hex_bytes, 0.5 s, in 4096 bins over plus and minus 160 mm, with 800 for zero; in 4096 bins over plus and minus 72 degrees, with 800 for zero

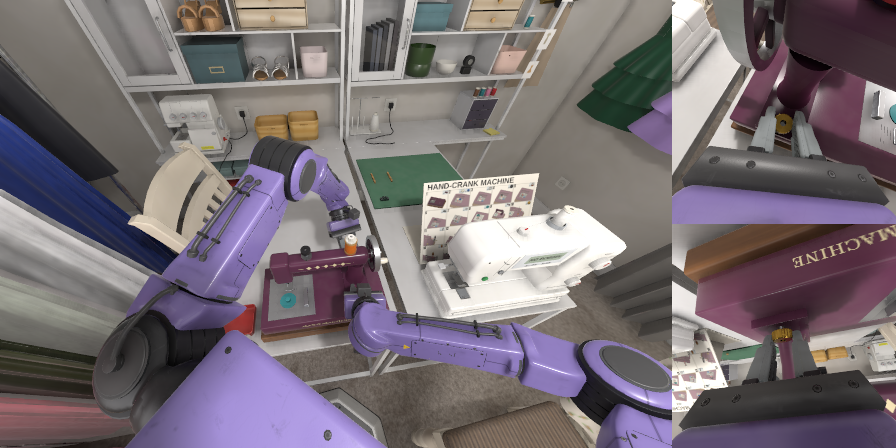R 66 594 292, -2 69 72, -100 1 -3, 25. L 48 595 409, 26 71 -66, -93 0 -36, 25. Base. Camera 720, 0 74 68, 100 0 0

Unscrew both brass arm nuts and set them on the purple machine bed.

8207ED82B5B97F85E1FFC80A7F5807A387FB5C2FF3800800800
